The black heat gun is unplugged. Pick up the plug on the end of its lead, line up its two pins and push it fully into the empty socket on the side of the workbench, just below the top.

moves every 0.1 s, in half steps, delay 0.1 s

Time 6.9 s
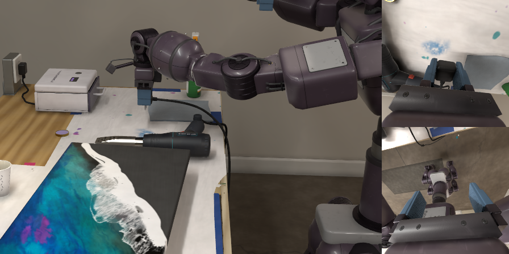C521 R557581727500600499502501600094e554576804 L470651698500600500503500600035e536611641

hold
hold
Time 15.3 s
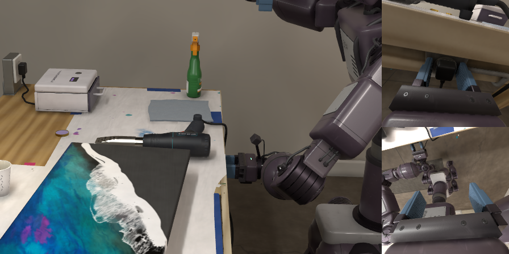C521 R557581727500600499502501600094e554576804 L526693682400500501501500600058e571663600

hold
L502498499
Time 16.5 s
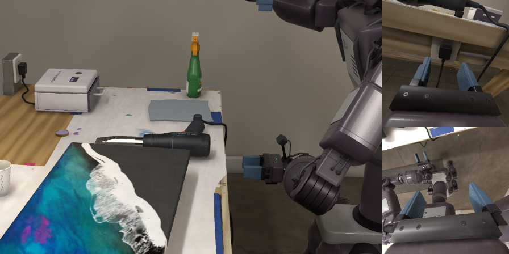C521 R557581727500600499502501600094e554576804 L544693682400500502502500600058e582670598

hold
hold
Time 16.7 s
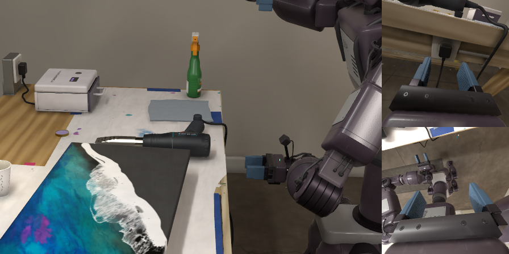C521 R557581727500600499502501600094e554576804 L547693682400500502502500600058e583670598

hold
hold
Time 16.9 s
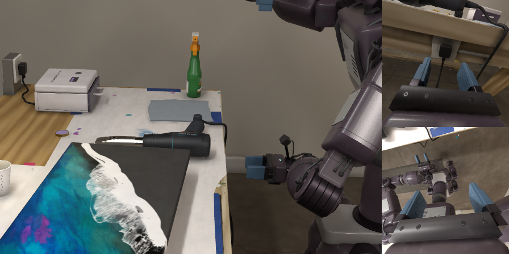C521 R557581727500600499502501600094e554576804 L547693682400500502502500600058e583670598

hold
hold
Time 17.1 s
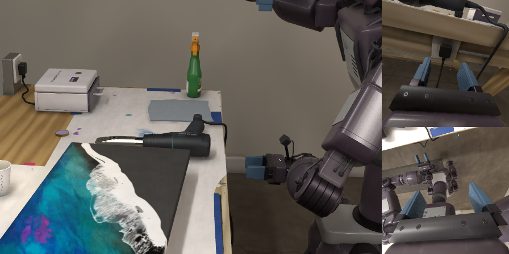C521 R557581727500600499502501600094e554576804 L547693682400500502502500600058e583670598

hold
hold
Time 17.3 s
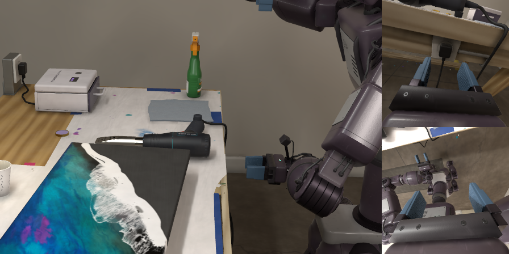C521 R557581727500600499502501600094e554576804 L547693682400500502502500600058e583670598

hold
hold
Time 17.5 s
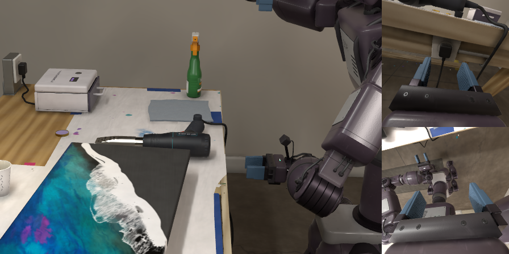C521 R557581727500600499502501600094e554576804 L547693682400500502502500600058e583670598

done
